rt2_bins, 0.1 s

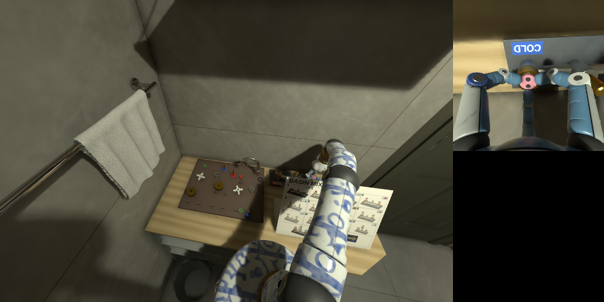R 655 -243 61, 0 1 -100, 53 85 0, 24, tips 0 -21 132, 17 9 132, -17 9 132. Base. Camera 20 165 834, 70 13 -71, 18 -98 0

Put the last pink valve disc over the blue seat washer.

0 128 128 128 128 128 128 238 128 128 128 128 128 128 128 128 128 128 128 128
